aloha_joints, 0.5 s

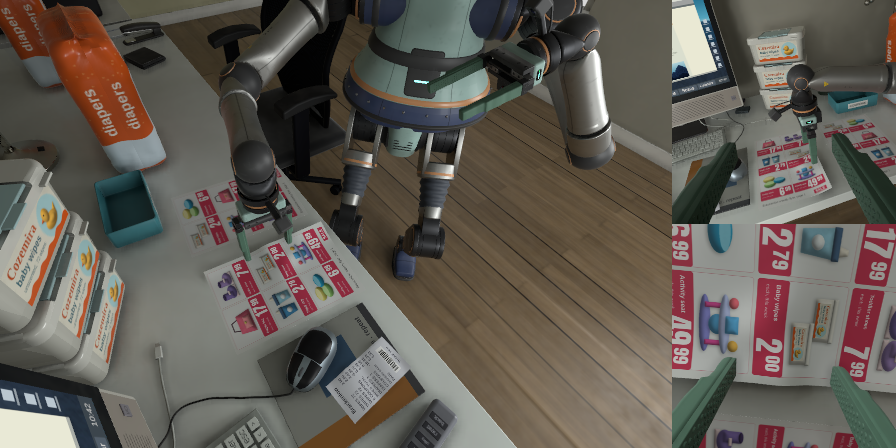R joints 58 33 -53 73 -120 98 -12, 530 -262 30, 0 0 -100, 65 -76 0, 80. L joints 40 30 -20 141 -119 75 11, 394 28 332, 52 -80 -29, -85 -53 -7, 80. Torso joints 275. Camera 944 -69 645, -63 -8 -77, -18 98 4
[0.705, 0.523, -0.349, 2.466, -2.078, 1.301, 0.189, 1.00, 1.020, 0.584, -0.925, 1.268, -2.101, 1.714, -0.215, 1.00, 0.275]

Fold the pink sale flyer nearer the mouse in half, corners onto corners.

[0.705, 0.522, -0.350, 2.466, -2.079, 1.302, 0.189, 1.00, 1.011, 0.593, -0.925, 1.274, -2.098, 1.710, -0.217, 1.00, 0.275]
